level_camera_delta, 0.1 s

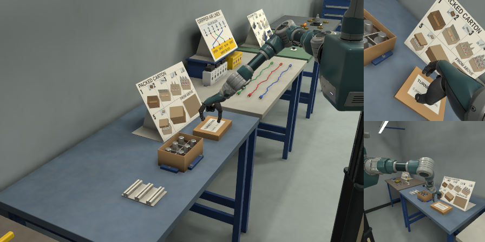R 141 790 1673, -2 100 -4, -94 0 33, 60, tips 15 9 124, 23 84 125, 6 84 125, -10 40 66, -22 39 60. Base. Camera 878, 0 43 90, 100 0 0

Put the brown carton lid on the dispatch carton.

R518515540504511497501t500500500i500500500m500500500r500500500l500500500 B500500500
